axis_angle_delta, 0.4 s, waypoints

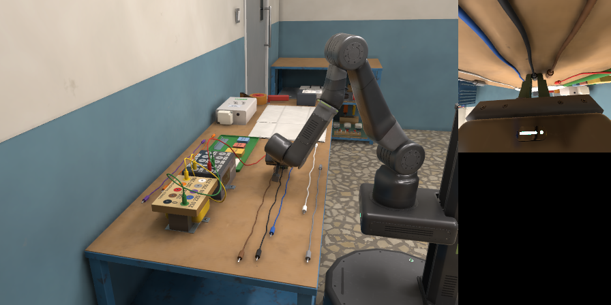R 465 -10 15, 2 -77 -64, 100 2 0, 11. Base. Camera 289 1344 628, 26 -89 -38, -96 -27 -3

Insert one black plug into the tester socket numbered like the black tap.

position: 0.2 0.2 1.8; rotation: 0.85 -0.41 0.32 0.8; gripper: 0.0
base: 0.0 0.0 0.0
